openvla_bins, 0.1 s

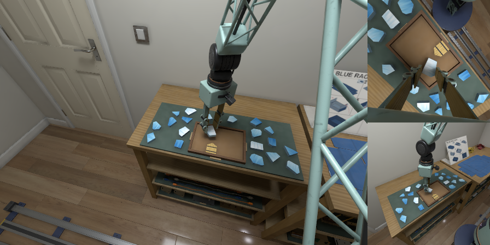R 128 15 789, -1 68 73, -89 32 -32, 48. Camera 674, 0 -68 -73

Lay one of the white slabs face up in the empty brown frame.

139 129 129 128 110 109 61
